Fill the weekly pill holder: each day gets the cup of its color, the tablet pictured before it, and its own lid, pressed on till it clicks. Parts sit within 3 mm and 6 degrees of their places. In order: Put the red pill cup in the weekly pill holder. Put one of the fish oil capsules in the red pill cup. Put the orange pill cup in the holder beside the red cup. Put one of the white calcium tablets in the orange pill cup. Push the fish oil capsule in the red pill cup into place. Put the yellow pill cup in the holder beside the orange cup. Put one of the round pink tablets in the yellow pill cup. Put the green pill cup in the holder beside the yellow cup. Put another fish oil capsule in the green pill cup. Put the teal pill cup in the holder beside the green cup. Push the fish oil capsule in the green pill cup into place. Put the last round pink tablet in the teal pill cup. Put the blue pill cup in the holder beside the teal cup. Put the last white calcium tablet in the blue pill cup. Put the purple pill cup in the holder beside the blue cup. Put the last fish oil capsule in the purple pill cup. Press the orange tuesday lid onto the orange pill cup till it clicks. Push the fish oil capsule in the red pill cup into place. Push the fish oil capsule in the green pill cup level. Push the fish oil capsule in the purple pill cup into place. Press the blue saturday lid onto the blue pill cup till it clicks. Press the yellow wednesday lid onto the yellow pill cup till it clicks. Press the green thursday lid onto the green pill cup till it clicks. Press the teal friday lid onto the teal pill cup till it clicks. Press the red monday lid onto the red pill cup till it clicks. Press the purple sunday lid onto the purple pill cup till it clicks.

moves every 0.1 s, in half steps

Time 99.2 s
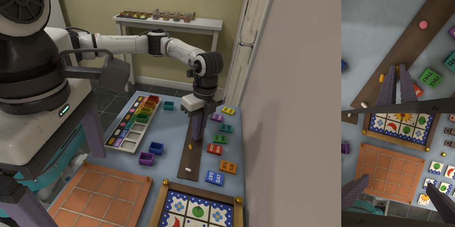C538 R469571290500600500486500401128e435530228 L528618369500600500585500553008e492561434

L478468511498510500500
L460478520498518500500
L441488527498528500500
L430496531498532502500
L428500533498534502500
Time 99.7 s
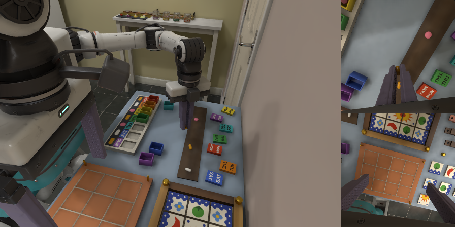C538 R469571290500600500486500401128e435530228 L516613375501600498594500535008e488560445

L428502533498534502500
L428500533498534502500
L428500533498534502500
L428502533498534502500
L428502533498534502500
